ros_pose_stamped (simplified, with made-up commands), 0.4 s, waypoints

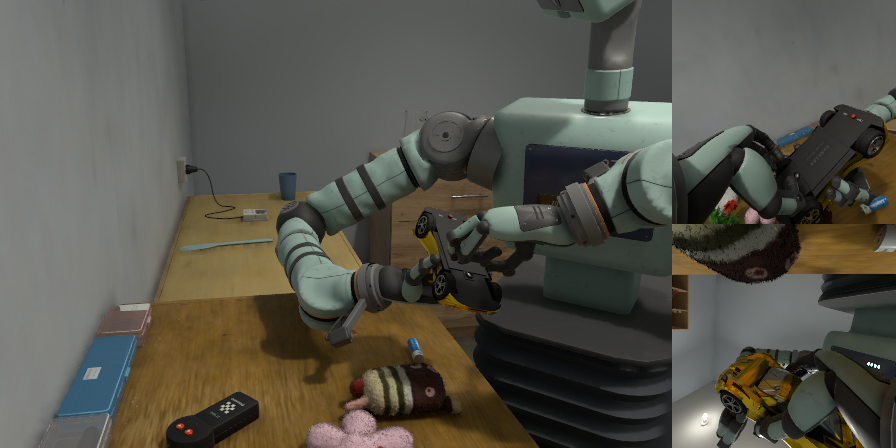R 409 -67 160, 28 68 67, -73 61 -32, 56, tips 13 4 104, 16 73 105, 3 72 105. L 431 -41 172, -14 -54 -83, -68 66 -31, 13, tips 14 -21 91, 14 -58 91, 5 -37 62. Camera 1019 190 397, -78 -56 -27, -58 81 0
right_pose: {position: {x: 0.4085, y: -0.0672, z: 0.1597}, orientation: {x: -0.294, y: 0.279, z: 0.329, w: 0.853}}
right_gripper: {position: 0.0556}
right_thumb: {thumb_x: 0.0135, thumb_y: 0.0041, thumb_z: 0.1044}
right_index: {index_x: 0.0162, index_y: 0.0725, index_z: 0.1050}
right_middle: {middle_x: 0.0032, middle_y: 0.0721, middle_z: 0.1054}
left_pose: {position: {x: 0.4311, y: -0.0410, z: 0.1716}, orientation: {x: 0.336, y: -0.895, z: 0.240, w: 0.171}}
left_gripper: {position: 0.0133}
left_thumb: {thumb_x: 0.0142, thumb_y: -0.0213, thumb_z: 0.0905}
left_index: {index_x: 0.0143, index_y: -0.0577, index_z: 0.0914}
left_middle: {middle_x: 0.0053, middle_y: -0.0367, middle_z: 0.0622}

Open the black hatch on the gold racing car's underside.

right_pose: {position: {x: 0.4087, y: -0.0672, z: 0.1600}, orientation: {x: -0.294, y: 0.280, z: 0.329, w: 0.853}}
right_gripper: {position: 0.0410}
right_thumb: {thumb_x: 0.0165, thumb_y: 0.0561, thumb_z: 0.0874}
right_index: {index_x: 0.0165, index_y: 0.0360, index_z: 0.0953}
right_middle: {middle_x: 0.0038, middle_y: 0.0493, middle_z: 0.1000}
left_pose: {position: {x: 0.4291, y: -0.0498, z: 0.1597}, orientation: {x: 0.336, y: -0.892, z: 0.243, w: 0.178}}
left_gripper: {position: 0.0136}
left_thumb: {thumb_x: 0.0139, thumb_y: -0.0213, thumb_z: 0.0902}
left_index: {index_x: 0.0136, index_y: -0.0575, index_z: 0.0911}
left_middle: {middle_x: 0.0052, middle_y: -0.0367, middle_z: 0.0622}
